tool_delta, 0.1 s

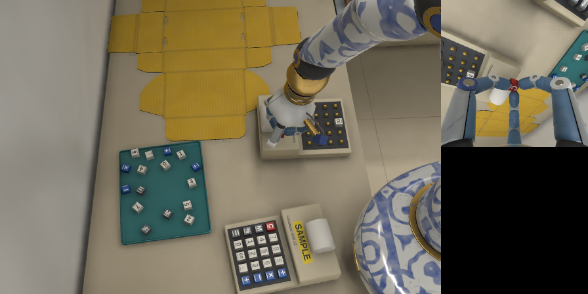R 89 852 492, -18 98 0, -98 -18 -1, 17, tips 0 -16 132, 14 8 133, -14 8 133. Base. Camera 974, -4 88 48, 100 4 0

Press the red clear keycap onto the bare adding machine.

R484445513500499499485t500503498i494497496m506497496 B500500500
